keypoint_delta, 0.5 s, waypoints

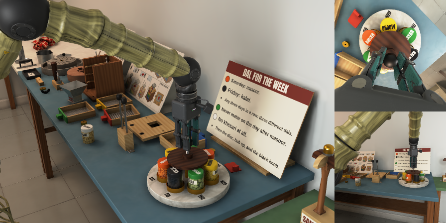R 36 600 1084, -1 100 0, -67 -1 -74, 31. Base. Camera 757, -2 41 91, 100 4 0

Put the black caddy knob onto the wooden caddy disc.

R500507500496500497502500504 B500500500
